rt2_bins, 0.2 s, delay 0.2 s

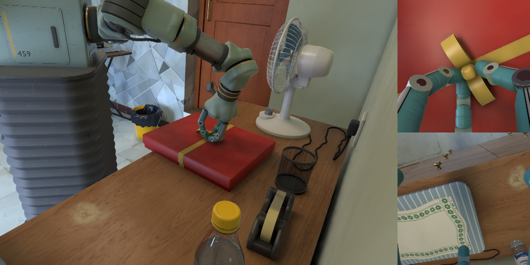R 588 20 228, 0 0 -100, 0 100 0, 142, tips 0 -82 147, 71 41 147, -71 41 147. L 307 506 61, -28 -17 -94, -69 72 8, 12, tips 0 23 147, 5 -6 145, -9 -5 146. Camera 973 328 414, -87 19 -45, 18 98 6

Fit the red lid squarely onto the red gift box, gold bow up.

0 128 128 128 128 128 128 0 128 128 128 128 128 128 128 128 128 128 128 128 128 128 128 187 128 132 128 139 123 129 118 123 128
